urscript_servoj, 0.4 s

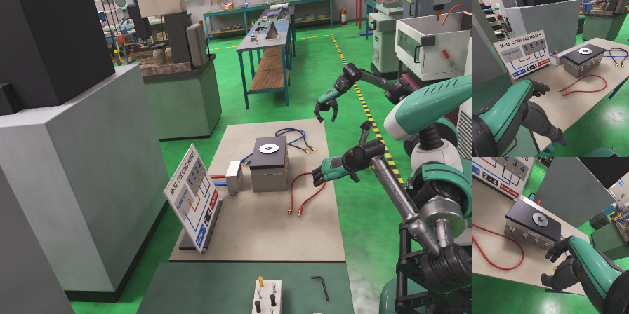R joints 146 63 -88 111 94 -93 49, 485 -221 268, 0 2 -100, 100 2 0, 33, tips 15 22 124, 24 71 126, 6 70 125, -10 40 67, -22 39 60. L joints 135 96 -70 128 118 -83 50, 370 250 263, -2 -51 -86, -100 4 0, 96, tips 15 12 123, 21 -106 124, 4 -106 125, -13 -107 122, -28 -104 102. Torso joints 141. Base. Camera 208 1247 880, 40 -80 -45, -91 -38 -14
servoj([2.5504, 1.0967, -1.5424, 1.9432, 1.6476, -1.6236, 0.8474]) # right
rq_move(167) # right
set_thumb([0.015, 0.022, 0.124]) # right
set_index([0.024, 0.071, 0.126]) # right
set_middle([0.006, 0.070, 0.125]) # right
set_ring([-0.010, 0.040, 0.067]) # right
set_little([-0.022, 0.039, 0.060]) # right
servoj([2.3645, 1.6798, -1.2192, 2.2340, 2.0628, -1.4533, 0.8729]) # left
rq_move(0) # left
set_thumb([0.015, 0.012, 0.123]) # left
set_index([0.021, -0.106, 0.124]) # left
set_middle([0.004, -0.106, 0.125]) # left
set_ring([-0.013, -0.107, 0.122]) # left
set_little([-0.028, -0.104, 0.102]) # left
set_torso([0.141])
set_base([0.000, 0.000, 0.0000])

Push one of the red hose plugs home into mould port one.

servoj([2.4686, 0.8917, -1.5914, 1.9612, 1.5685, -1.5115, 1.0648]) # right
rq_move(186) # right
set_thumb([0.015, 0.026, 0.124]) # right
set_index([0.024, 0.068, 0.125]) # right
set_middle([0.006, 0.068, 0.125]) # right
set_ring([-0.010, 0.040, 0.066]) # right
set_little([-0.021, 0.039, 0.060]) # right
